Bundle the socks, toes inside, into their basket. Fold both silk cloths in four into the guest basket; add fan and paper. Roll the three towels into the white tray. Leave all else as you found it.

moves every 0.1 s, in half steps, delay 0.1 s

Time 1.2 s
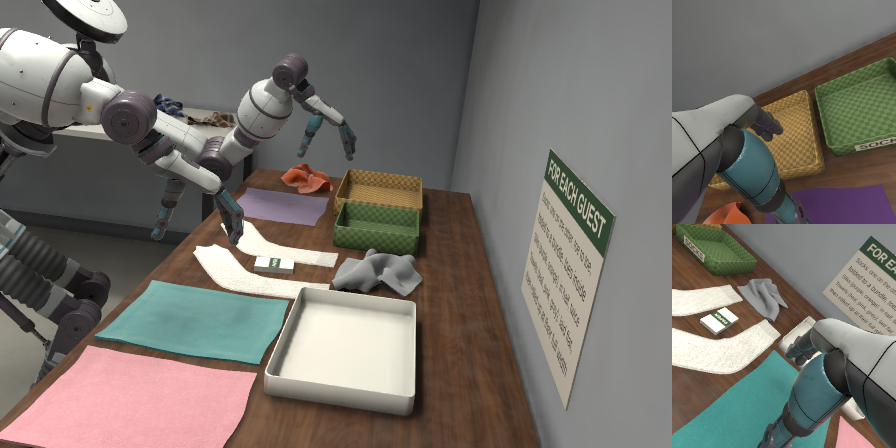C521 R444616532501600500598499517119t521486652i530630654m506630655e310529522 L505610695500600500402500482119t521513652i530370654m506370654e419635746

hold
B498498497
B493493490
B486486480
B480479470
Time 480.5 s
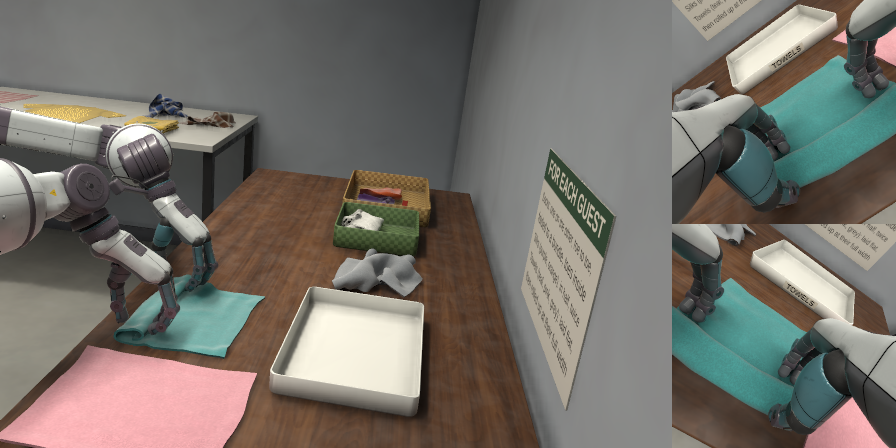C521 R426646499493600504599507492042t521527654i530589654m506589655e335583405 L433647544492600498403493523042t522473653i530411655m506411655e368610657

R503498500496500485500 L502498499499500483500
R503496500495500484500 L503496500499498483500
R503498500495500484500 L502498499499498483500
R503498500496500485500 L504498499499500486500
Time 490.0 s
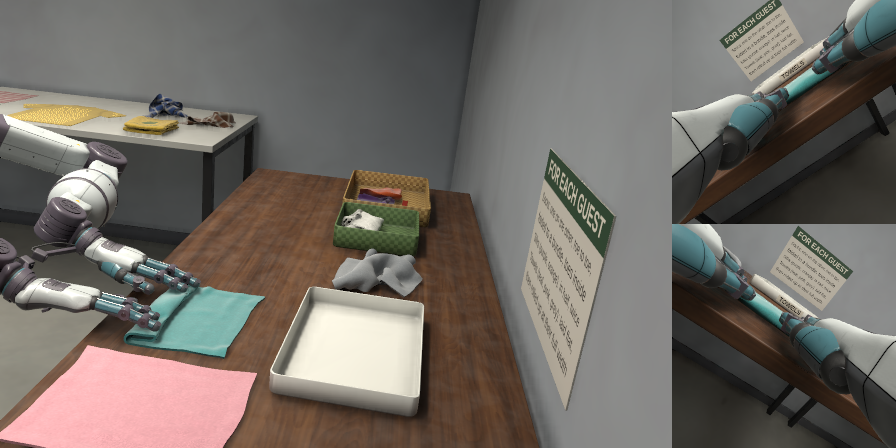C521 R407667503540591494591459491035t572628592i538677619m506689626e326604401 L414668547540591494411540520036t573372592i537323619m506310626e351629671

R518500497e507490502 L518498497
R519498498500500500500 L518500497
R519500498 L519500498
R518500497 L519500498
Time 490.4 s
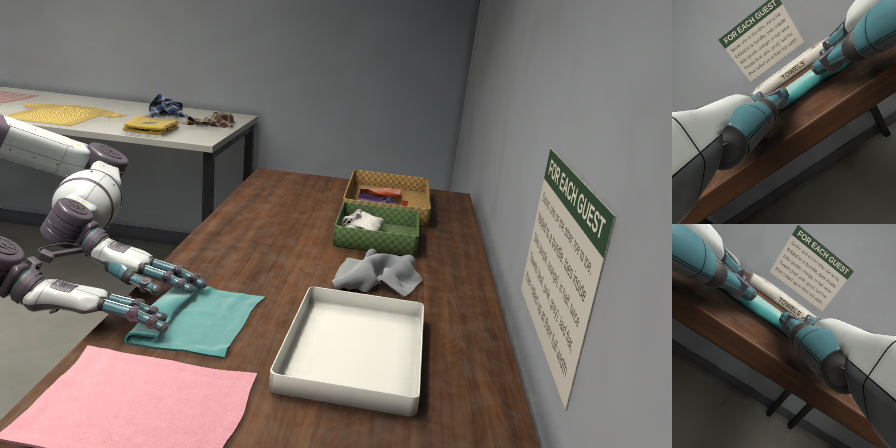C521 R411667502540591494591459491035t572628592i538677619m506689626e327602401 L418668547540592494411540520036t573372592i537323619m506310625e352629670

R518500497 L518500497
R516500498 L516500498e506494495
L512500499e504492499
R504500499
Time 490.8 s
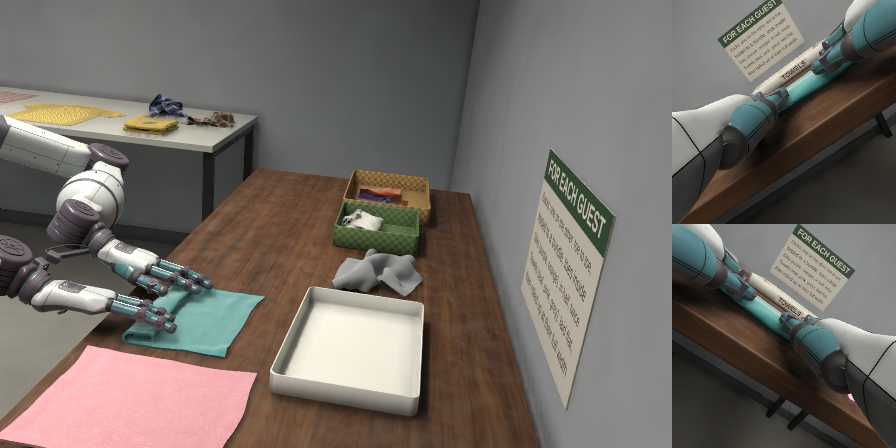C521 R414667501540591494591459491035t572628592i538677619m506689626e328602402 L421668546540591494411540520036t573372592i537323619m506310625e353629669

hold
hold
hold
R502502499 L500502500
R502504499 L502504499
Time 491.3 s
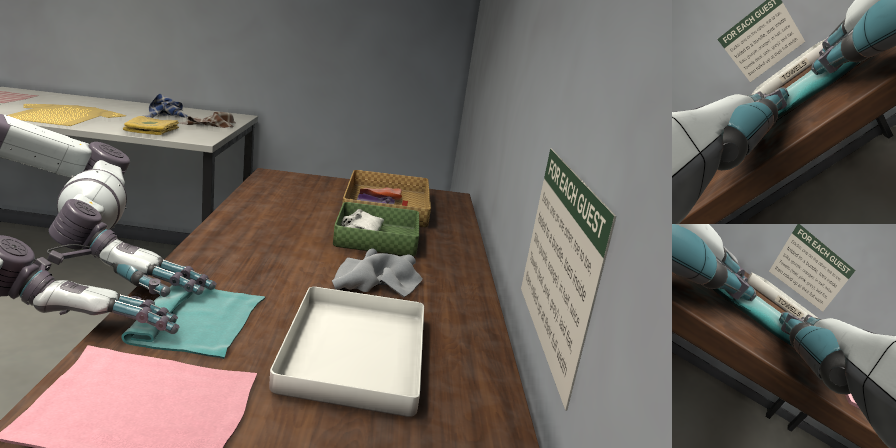C521 R415667501540591494591459491035t572628592i538677619m506689626e328602402 L422668546540591493411540520036t573372592i537323619m506310625e353628669

R502506499 L503504500
R503504500 L504504499
R507502500 L507502500
R512500499 L510502497
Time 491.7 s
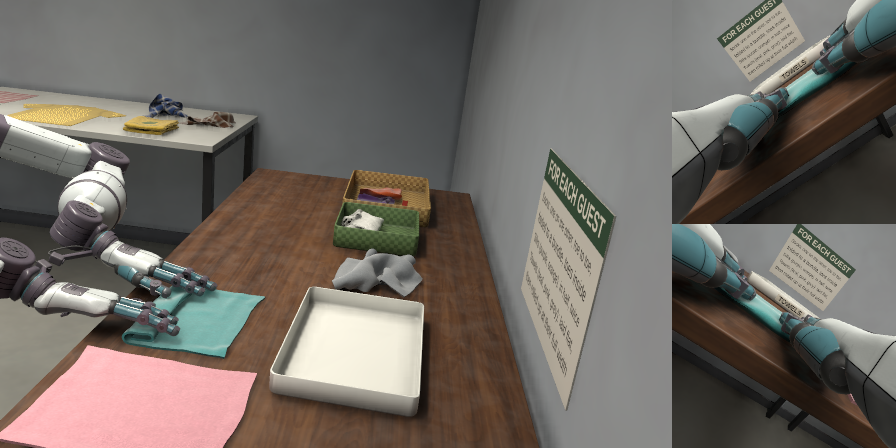C521 R415668501540591494591459491035t572628592i538677619m506689626e328603402 L422669546540591494411540520036t573372592i537323619m506310625e353628669

R513502497 L513500497
R515500496 L515500496
R515500496 L516500498
R516498498e506490501 L516500498
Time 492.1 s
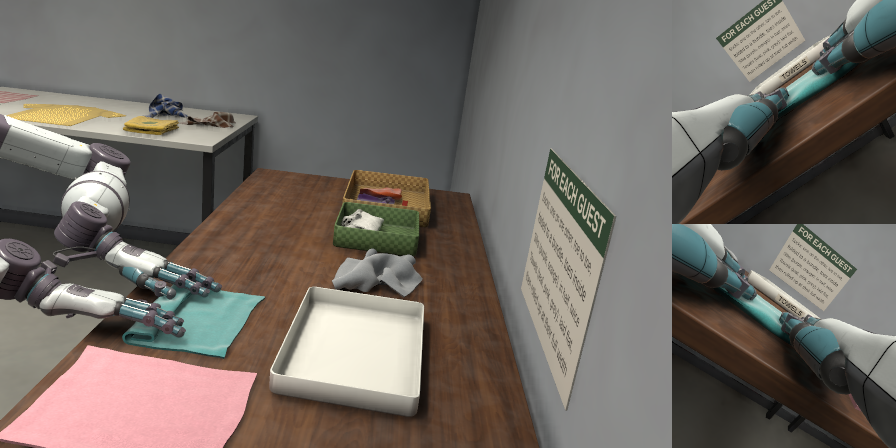C521 R418668500540591494591459491035t572628592i538677619m506689626e328603402 L425669545540591494411540520036t573372592i537323619m506310625e354629667

R514500499 L514500499
R514500499 L514500499
R513500497 L514500499
R513498497 L513500497
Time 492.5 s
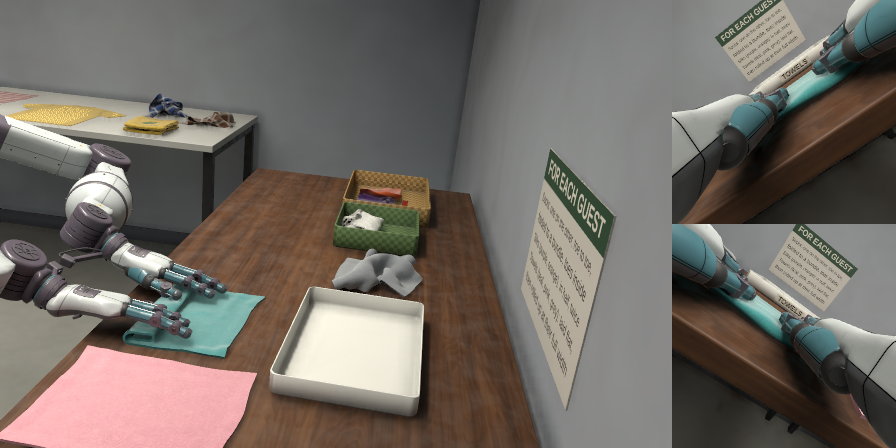C521 R421668500540591494591459491035t572628592i538677619m506689626e330602403 L428669545540592494411540520036t573372592i537323619m506310625e354629667

R509500498 L509500498
hold
hold
L500498500
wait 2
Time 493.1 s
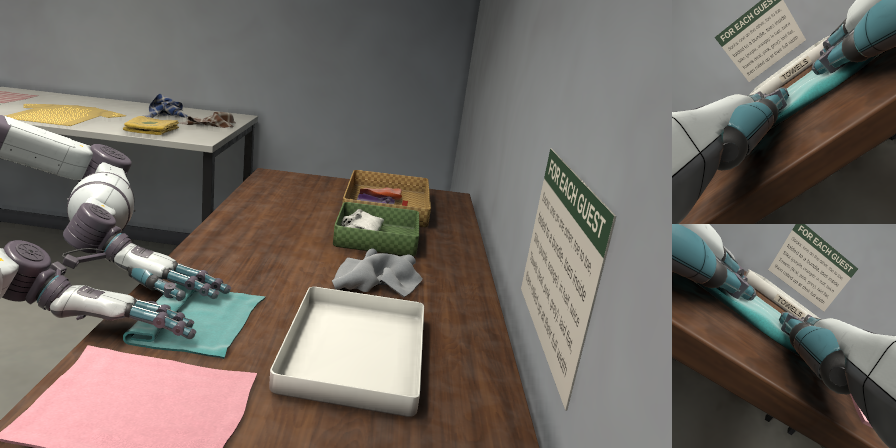C521 R422668500540591494591459491035t572628592i538677619m506689626e330602403 L429669545540591493411540520036t573372592i537323619m506310625e355629666

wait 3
R503502500 L502502499
R503506500 L502506499e503496500
R507506500 L507506500
R510502497 L512502499
R513500497 L513500497
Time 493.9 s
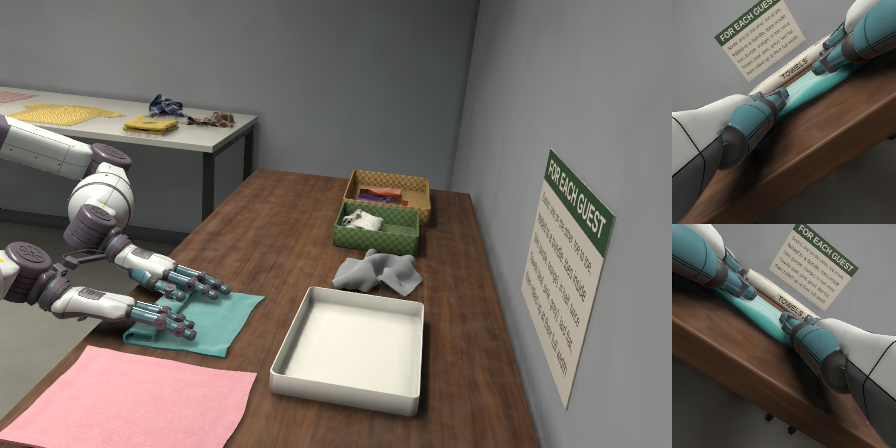C521 R423669500540591494591459491035t572628592i538677619m506689626e330602403 L430669545540591494411541520036t573372592i537323619m506310625e355628666

R513500497 L513500497t499499500
R514500499 L513500497
R513500497 L513500497
R513500497 L512500499
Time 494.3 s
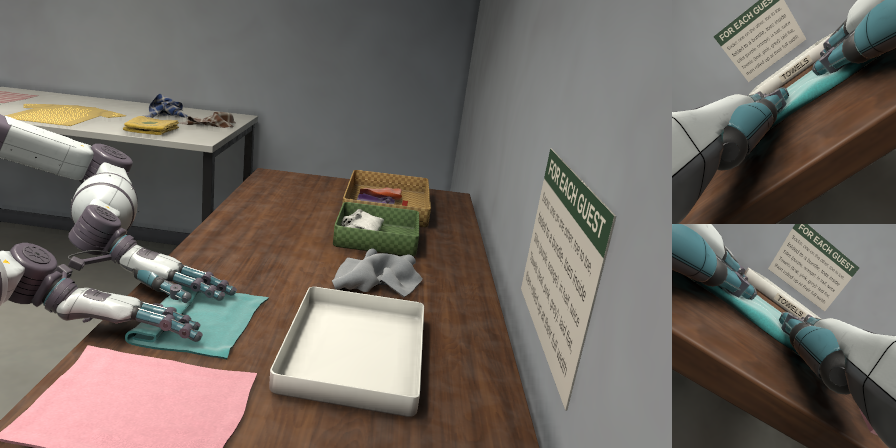C521 R426669500540591494591459491035t572628592i538677619m506689626e331602404 L433669544540591494411540520035t573372592i537323619m506310625e356628665

R513500497e505492504 L512500499
R513500497 L513500497
R512500499 L513500497
R507502500
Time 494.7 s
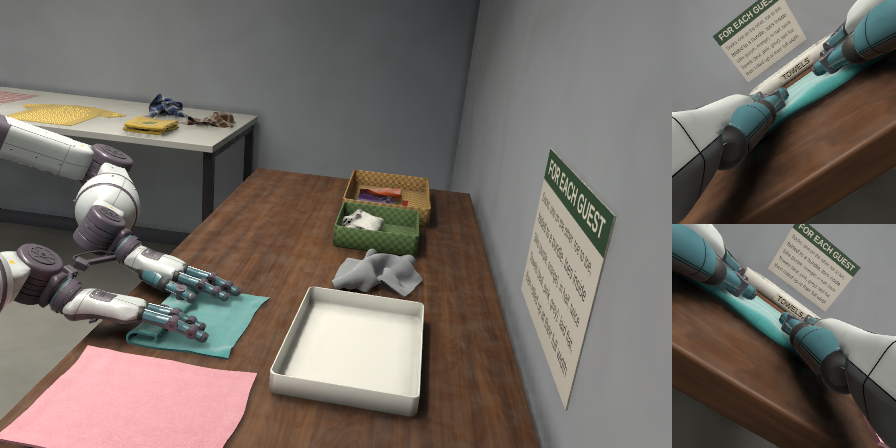C521 R428669499540591494591459491035t572628592i538677619m506689626e331601405 L435669544540591493411540520035t572372592i537323619m506310625e357628664

L503500500
hold
hold
R500488500 L500490500
R500476500 L500478500
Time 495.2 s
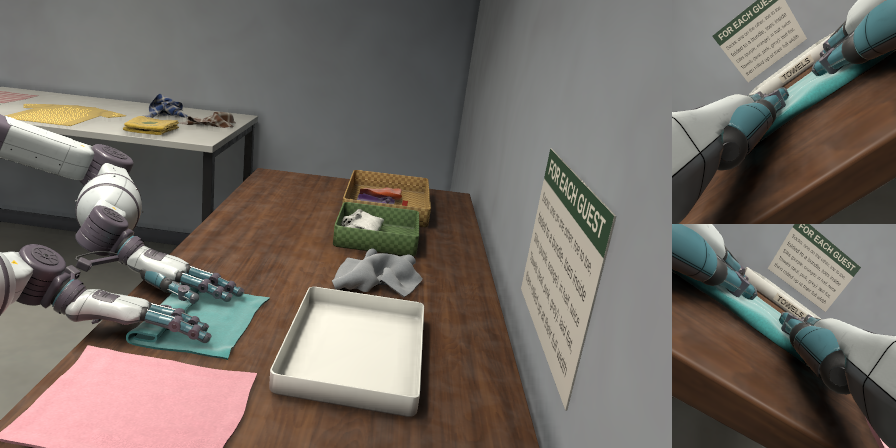C521 R429669499540591494591459491035t572628592i538677619m506689626e332601405 L436669544540591493411540520035t572372592i537323619m506310625e357628664

R500468500 L500468500e508482504
R499466498 L498466501e510478503
R496452501500500507500e501462494 L496448501500500507500e514468505
R493432500501500514500e502446493 L493430500503502513500e518458501
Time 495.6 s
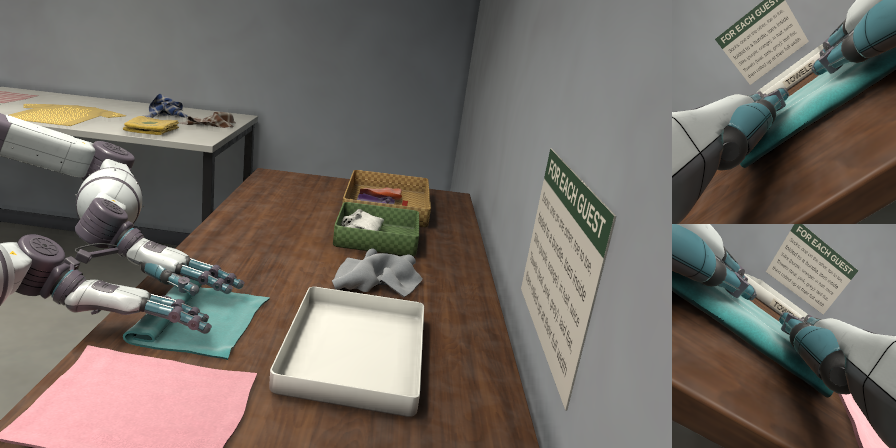C521 R429662499540591494591459491035t572628592i538677619m506689626e331597404 L436663544540592494411540520035t572372592i537323619m506310625e359624664

R491418502502498516500e500438493 L490416500504502515500e522448499
R488418501502498516500e497442492 L488418501503502518500e522448499
R488416501502498516500e499442496 L488416501503502518500e520448497
R488424501501498517500e499448498 L488424501502502516500e519454495
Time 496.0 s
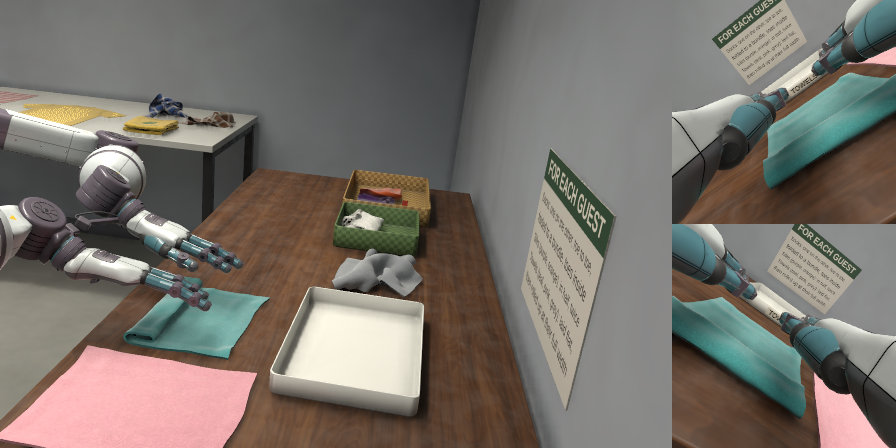C521 R427649499532595495594468491035t572628592i538677619m506689626e331588402 L434649544531595495407531521035t572372592i537323619m506310625e362616664

R496448501501500512500e501464502 L493450500
R498480501 L497480500501500504500
hold
hold
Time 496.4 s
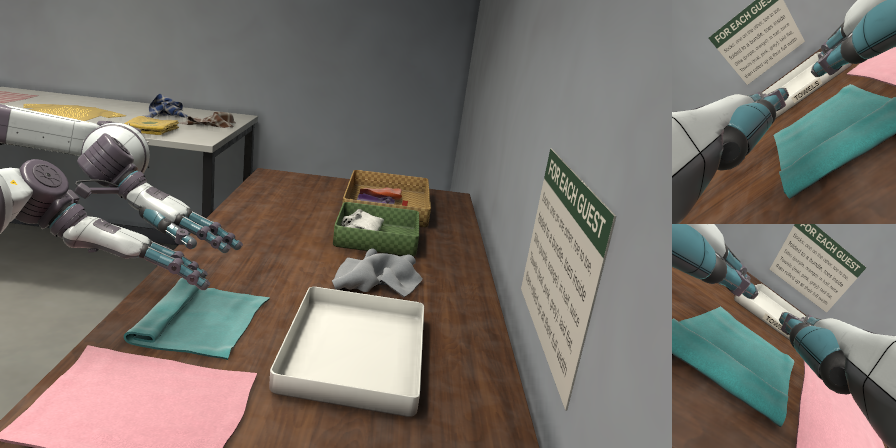C521 R425638500524597496597476491036t572628592i538677619m506690626e331581402 L432638544524597496406524522035t572372592i537323619m506310625e364609664

hold
hold
Lt504502501i500502503m500501501
Lt522523514i498512513m500508508
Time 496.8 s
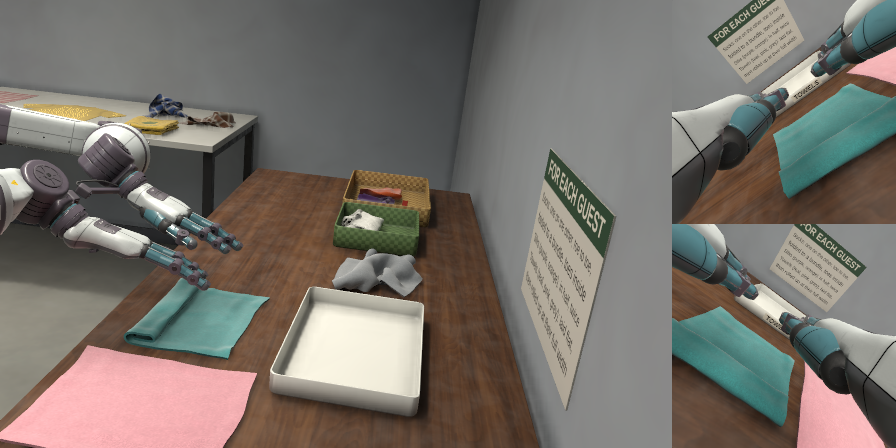C521 R425638500524597496597476491036t572628592i538677619m506690626e331581402 L432639544524597496406524522035t572372592i537323619m506310625e364609663

Lt526557536i495528525m500524519
Lt501592554i493539528m500541524
Lt449611550m500547520
Lt430590529i497521510m500532511
